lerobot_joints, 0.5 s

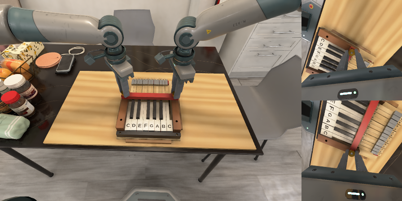R joints 116 21 -125 111 -74 60 153, 545 -88 104, 0 0 -100, 97 26 0, 25. L joints 100 34 -102 114 94 -80 -153, 545 131 104, 0 -1 -100, 78 63 0, 25. Torso joints 597. Base. Head 2 51. Camera 132 3 566, 62 2 -78, 4 -100 0
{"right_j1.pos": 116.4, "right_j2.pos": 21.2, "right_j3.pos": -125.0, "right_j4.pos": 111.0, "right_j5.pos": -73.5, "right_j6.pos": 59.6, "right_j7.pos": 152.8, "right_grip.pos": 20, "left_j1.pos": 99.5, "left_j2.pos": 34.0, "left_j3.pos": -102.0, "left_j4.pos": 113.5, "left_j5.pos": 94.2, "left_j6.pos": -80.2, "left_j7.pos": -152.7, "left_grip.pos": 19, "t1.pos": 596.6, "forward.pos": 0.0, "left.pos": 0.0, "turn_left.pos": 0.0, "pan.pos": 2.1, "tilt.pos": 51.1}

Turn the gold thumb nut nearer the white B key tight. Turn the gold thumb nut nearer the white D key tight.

{"right_j1.pos": 116.6, "right_j2.pos": 21.2, "right_j3.pos": -124.9, "right_j4.pos": 110.9, "right_j5.pos": -73.2, "right_j6.pos": 59.5, "right_j7.pos": 153.6, "right_grip.pos": 0, "left_j1.pos": 100.7, "left_j2.pos": 33.8, "left_j3.pos": -103.3, "left_j4.pos": 113.7, "left_j5.pos": 94.8, "left_j6.pos": -79.4, "left_j7.pos": -117.7, "left_grip.pos": 28, "t1.pos": 595.5, "forward.pos": 0.0, "left.pos": 0.1, "turn_left.pos": 0.0, "pan.pos": 2.0, "tilt.pos": 51.1}
